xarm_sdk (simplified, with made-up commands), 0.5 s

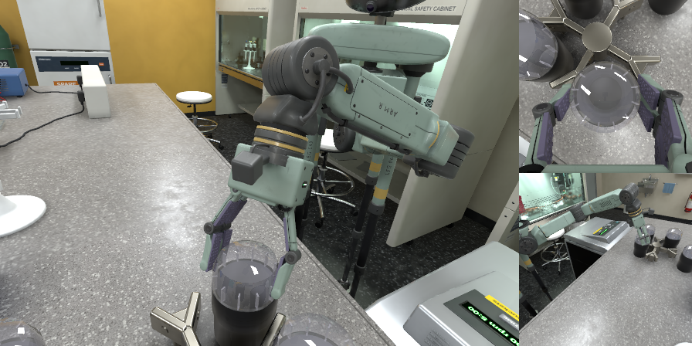R 882 -136 118, 42 -8 -91, -20 -98 0, 77. Camera 1141 -62 388, -86 -22 -45, -28 96 7
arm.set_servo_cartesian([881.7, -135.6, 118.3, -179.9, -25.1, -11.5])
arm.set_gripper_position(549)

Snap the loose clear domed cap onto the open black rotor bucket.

arm.set_servo_cartesian([884.7, -136.1, 98.8, -180.1, -24.4, -11.4])
arm.set_gripper_position(485)
